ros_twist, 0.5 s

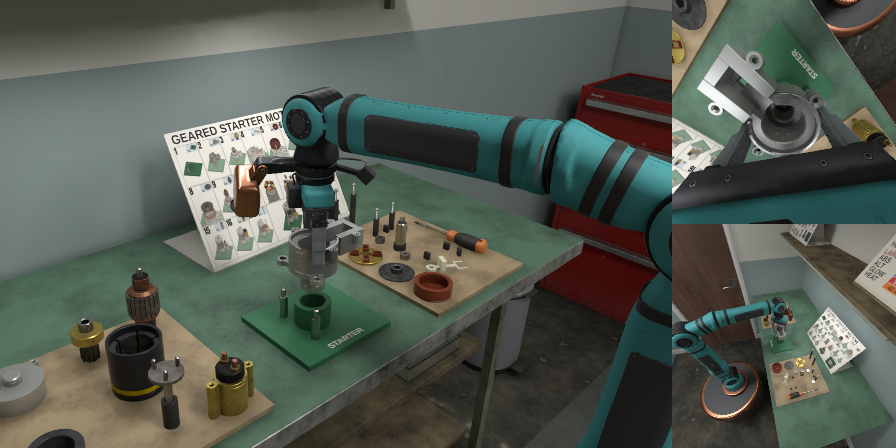R 572 12 167, 0 0 -100, -74 67 0, 86. Base. Camera 8 739 654, 52 -73 -44, -80 -59 4

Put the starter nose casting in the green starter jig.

twist: {linear: {x: 0.000, y: -0.001, z: -0.041}, angular: {x: -0.01, y: 0.01, z: 0.00}}
gripper: {position: 0.073}
cmd_vel: {linear: {x: 0.000, y: 0.000}, angular: {z: 0.000}}
